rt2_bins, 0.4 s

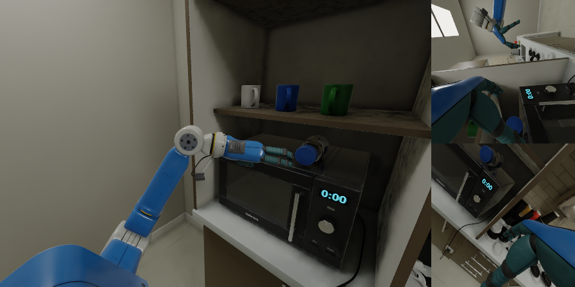R 426 -89 263, 0 0 -100, 100 0 0, 96, tips 15 -12 123, 21 106 124, 4 106 125. L 548 259 346, 84 -20 -50, 1 93 -36, 96, tips 15 12 123, 22 -106 124, 4 -107 125. Base. Head 42 17. Camera 122 64 542, 70 64 -30, 67 -74 0

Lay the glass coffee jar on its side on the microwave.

1 128 128 128 128 128 128 0 128 128 128 128 128 128 128 128 128 128 128 128 128 128 128 0 128 128 128 128 128 128 128 128 128 128 128 128 128 128
